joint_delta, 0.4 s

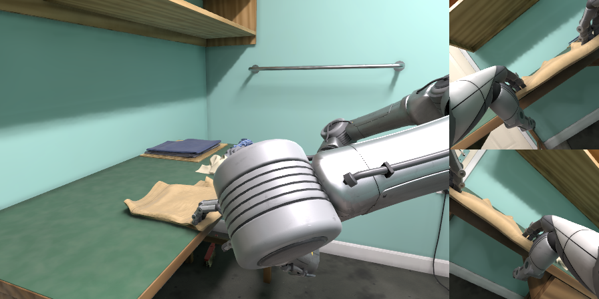R joints 55 43 -92 116 -24 -87 108, 630 -87 797, 64 0 -77, 77 0 64, 75, tips 11 5 134, 25 96 135, 6 97 135, -12 97 131. L joints 69 52 -113 119 -25 -83 127, 628 131 797, 64 -5 -76, -76 5 -64, 75, tips 11 -5 134, 25 -97 136, 7 -96 135, -11 -97 131. Torso joints 610. Base. Camera 333 721 1171, 40 -88 -25, -91 -41 -1

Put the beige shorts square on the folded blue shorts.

R506501503499508503498487t501506500i500491500m500492500r500492500 L505502505497508509497490t501496500i500507500m500508500r500508500 B500500500
